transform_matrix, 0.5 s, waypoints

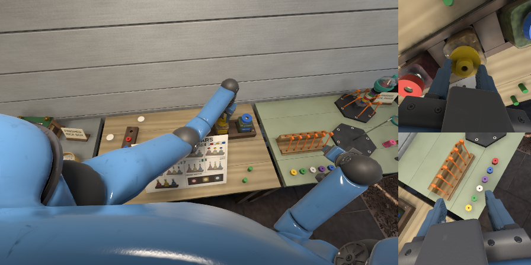R 447 -428 316, 58 -34 -74, -52 -86 -1, 68. L 634 12 161, 0 0 -100, -31 -95 0, 44. Base. Camera 96 16 887, 49 12 -86, 24 -97 0
right matrix: 0.633 -0.515 0.578 0.447 -0.391 -0.857 -0.336 -0.428 0.668 -0.013 -0.744 0.316; gripper: 0.068
left matrix: 0.952 -0.307 0.002 0.634 -0.307 -0.952 0.000 0.012 0.002 -0.001 -1.000 0.161; gripper: 0.044
base: 0.000 0.000 0.000

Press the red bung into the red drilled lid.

right matrix: 0.633 -0.515 0.578 0.447 -0.391 -0.857 -0.336 -0.428 0.668 -0.013 -0.744 0.317
left matrix: 0.952 -0.307 -0.007 0.603 -0.307 -0.952 -0.004 0.097 -0.005 0.006 -1.000 0.211
